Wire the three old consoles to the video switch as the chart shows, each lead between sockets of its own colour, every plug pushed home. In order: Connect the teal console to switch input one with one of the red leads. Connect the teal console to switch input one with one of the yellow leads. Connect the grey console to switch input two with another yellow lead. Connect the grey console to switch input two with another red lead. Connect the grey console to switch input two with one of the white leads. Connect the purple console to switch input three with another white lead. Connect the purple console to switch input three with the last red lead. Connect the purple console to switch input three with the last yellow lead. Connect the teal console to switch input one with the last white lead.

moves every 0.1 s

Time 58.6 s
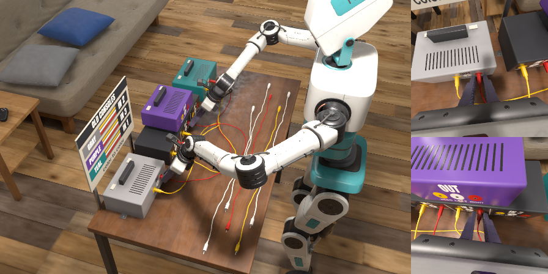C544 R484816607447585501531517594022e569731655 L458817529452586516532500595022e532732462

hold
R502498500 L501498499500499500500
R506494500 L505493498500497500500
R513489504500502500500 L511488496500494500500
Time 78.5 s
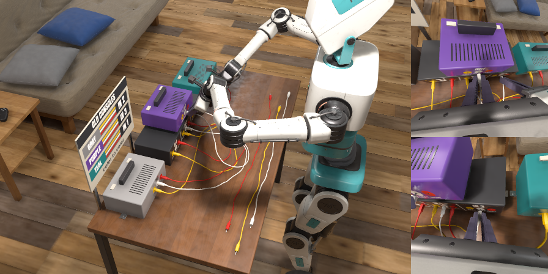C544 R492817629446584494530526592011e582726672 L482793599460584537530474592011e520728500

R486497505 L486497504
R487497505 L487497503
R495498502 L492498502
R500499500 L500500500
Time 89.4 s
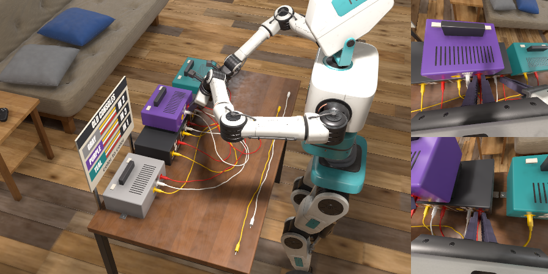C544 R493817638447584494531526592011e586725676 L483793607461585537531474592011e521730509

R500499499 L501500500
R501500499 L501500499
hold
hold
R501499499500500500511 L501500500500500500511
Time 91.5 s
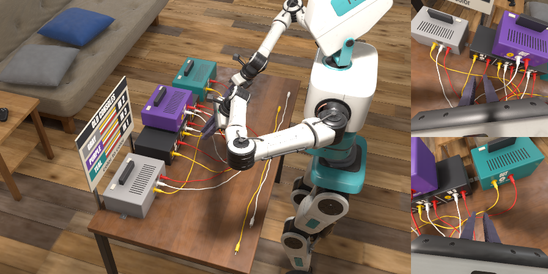C544 R524806640453586519567521571022e596719683 L497791558452587514491479597022e526726474

R529500505501512497500 L510509446497485499500e514499470
R528500505502512498500 L510510446497485499500
R528502505502512498500 L510510446497485498500
R528503505501512497500 L511511446497485498500
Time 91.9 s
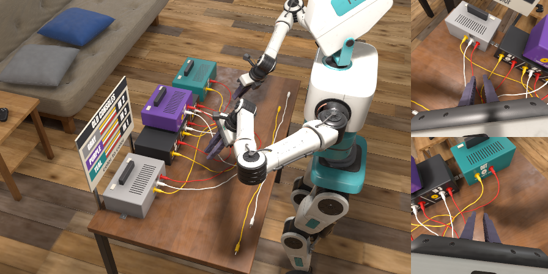C544 R536806642460587528580517558022e597720684 L501795534452588500469483594022e533727460

R528502505501512497500 L511511446497485498500
R529503504501512497500 L511512447497485498500
R530504504501512497500e499501500 L511512448497485498500
R529504504501512498500e498500499 L511512448497485498500
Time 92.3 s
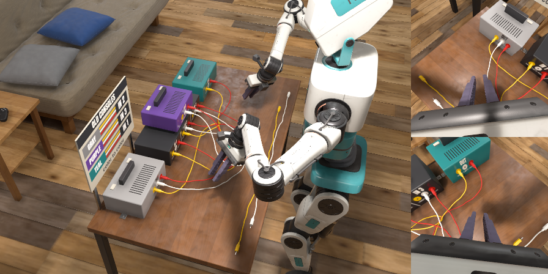C544 R549808644470588536589513543022e598721684 L506800511456589486448488585022e544729446

R529504504501512498500e498504498 L512513447497485499500
R530505503501513497500 L513513448497485499500
R531506503501513497500 L514514449497485498500
R531506503501513497500 L515514449497485498500
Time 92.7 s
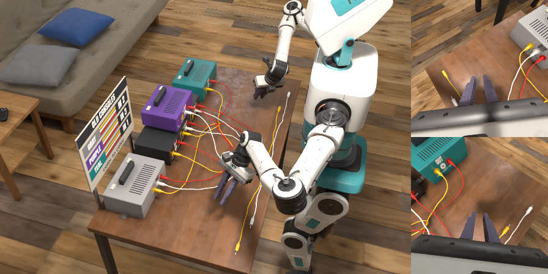C544 R563810645480589542596510525022e597724684 L511806488463589473430492571022e558729436

R532507502502514497500 L516515450497485499500
R533508501502514497500 L518515452497485499500
R533509500501515497500 L519515456497486499500
R531510499501517497500 L520515462497486498500
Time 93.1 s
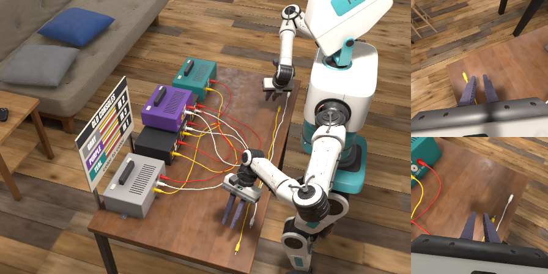C544 R577813645493588546600506503022e596729683 L519812466471588462416496554022e571727429

R526509498502518497500 L519513471497486498500
R521508497502518497500 L517510481498487499500
R515506497501517497500 L513507489498489499500
R509504498501515497500 L508504495498491499500
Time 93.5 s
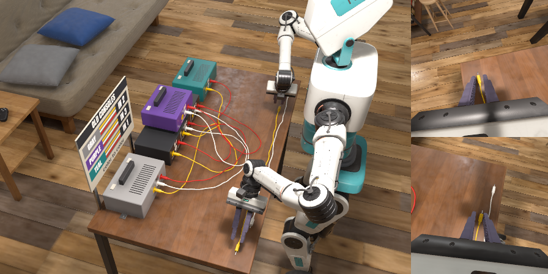C544 R586816644508587548598502480022e594734681 L525817457480587455408499538022e573727429

R504502498501509498500 L504502499499494499500
hold
L500500500500500500500
hold
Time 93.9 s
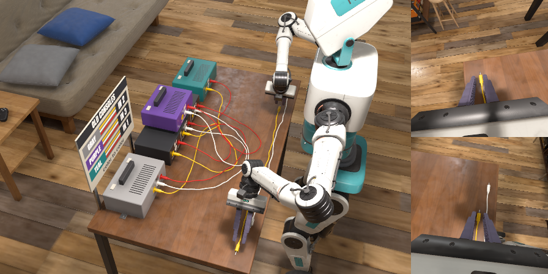C544 R588817643515586548595500469022e593735681 L527817456484587452405500532022e572728429

R500501501 L500501500
R500507501 L499507499
R500514500499500500500e499504498 L497513498
R499519500 L497518498500501500500
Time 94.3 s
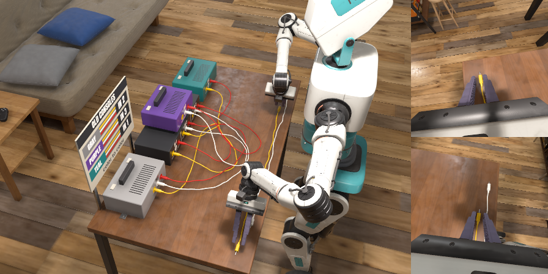C544 R588819644515587548595500469022e593736681 L527820456484587453405500532022e570728430

R499520501500501500500 L498520499
R500516501 L499516500
R500510499499500500500 L499509500
L500504500
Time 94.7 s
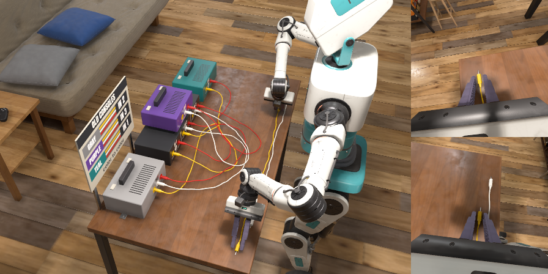C544 R587827644516587547595500468022e593740680 L526827456484586452405500533022e567730431

hold
hold
R500501500500500500478 L500500500500500500478
hold
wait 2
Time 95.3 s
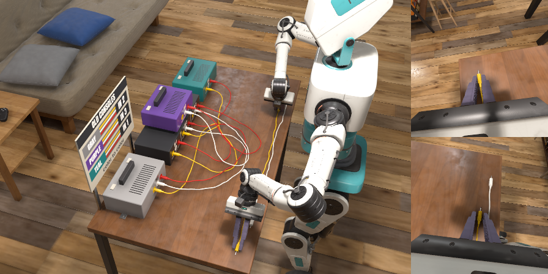C544 R587827644516587547595500468022e593740680 L526827456484586453405500533011e567730431

hold
hold
hold
hold
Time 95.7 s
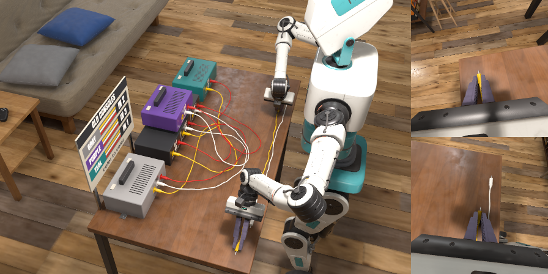C544 R587827644516587547595500468011e593740680 L526827456484587453405500533011e567730431

hold
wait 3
R496496502500497500500 L496494503500502500500
R489491502500493501500 L491486507501504501500
R479484501499489502500 L485476518502509501500
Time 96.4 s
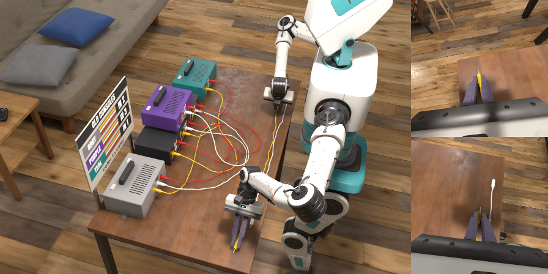C544 R586826644514587547596500471011e593738680 L524825456482587453406500535011e568729431

R471480498499485503500 L481470530502513501500
R468480495499484503500 L481470539502515501500
R467482493499484502500 L483472544502516501500
R467484491499485502500 L485475547502516502500
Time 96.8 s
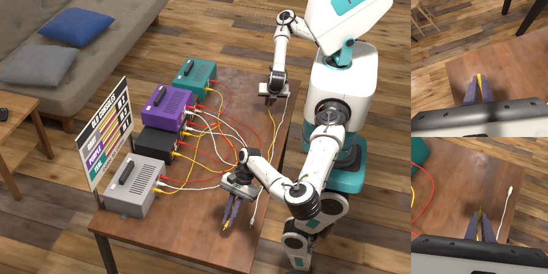C544 R574818643500588547600503493011e590731679 L517813470473588461415497552011e563729433

R467485489499485503500 L487477549503516502500e474498513
R468487488499485503500 L488479550503517501500e472495517
R469489488499486503500 L488480551503517501500
R468490488499486503500 L489482552503516501500
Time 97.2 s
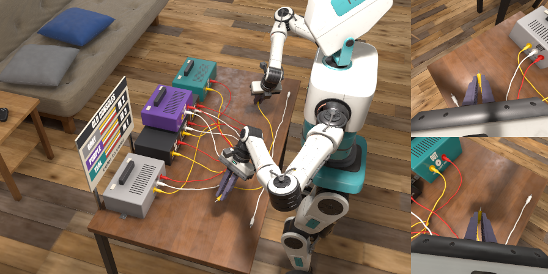C544 R558811638485588544598508518011e586726676 L511802495461588474433492574011e551728440

R469491488498486503500 L490483553503516502500
R469491487498486503500e496490496 L490484553503516502500
R469492486499486503500e494491494 L490485554503516501500
R469493486499486503500e495492495 L490485554503517501500
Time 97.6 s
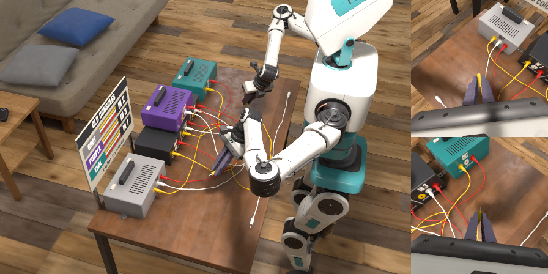C544 R545808633474588539593512536011e584723674 L507795516455588486450488586011e538727452

R469494487499486503500 L490486554504517502500
R469495487499486503500 L491488555504517502500
R469497486498485502500 L490489555503516502500e481493530
R468498486498485502500 L489489555503516501500
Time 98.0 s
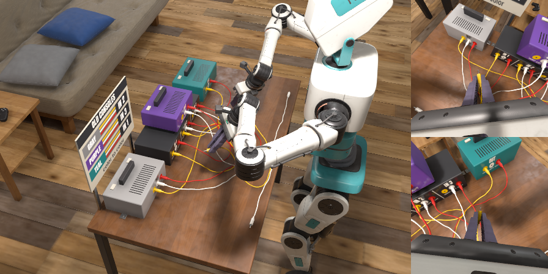C544 R532805627463588531582515555011e582720672 L503790540452587502474483595011e529724466

R468499487499486503500 L489491555504517501500
R467502487499486503500 L488493554504517502500
R466503487498485503500 L487495554503517502500
R465507489498484503500 L485499554503516502500
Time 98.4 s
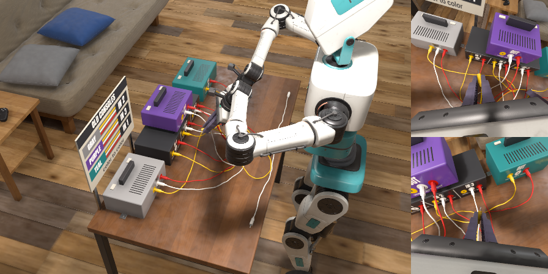C544 R515806621454587519565519573011e580721670 L498786567453586520502479598011e524723479

R464512491498483504500 L483503551504516502500
R467516494498482504500 L482509540504516502500
R473518498498482504500 L482513528503514501500
R481516502499484503500 L484513517502510501500
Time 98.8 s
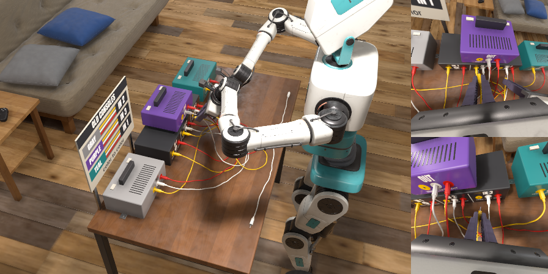C544 R502811618447585505546523586011e580725670 L491788585457584532523475594011e522727488

R488513503499487503500 L489512508502506501500
R491509503499492502500 L492509503501503501500
R494507502 L493506501
L496504500
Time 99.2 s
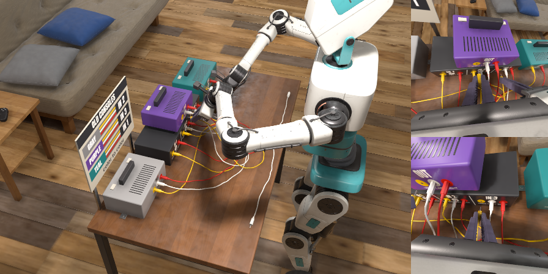C544 R496817619444583495530526592011e581727671 L486793589459583537531474592011e522729489

R499501500
hold
hold
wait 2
L499499500
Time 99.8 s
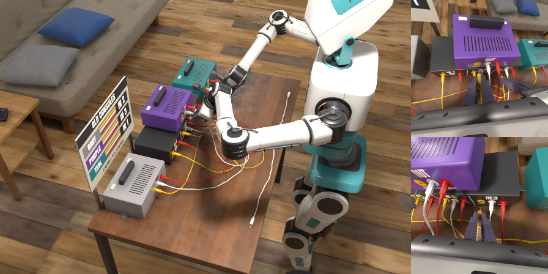C544 R496817619444583495530526592011e580728671 L486793589459583537531474592011e522729489

hold
hold
hold
R493500502 L493501502
R487500504 L487501504
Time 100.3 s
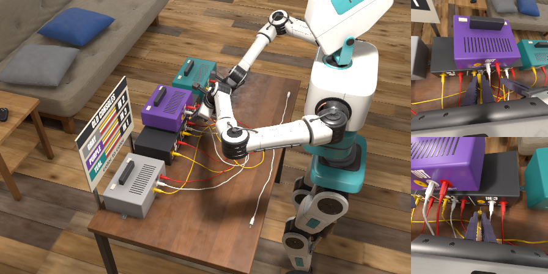C544 R495817620444583495530526592011e580728670 L485793589459583537531474592011e522729490

R487501503 L488501504
R490500503 L491500503
R492498503 L491499502
R491497504 L490498502
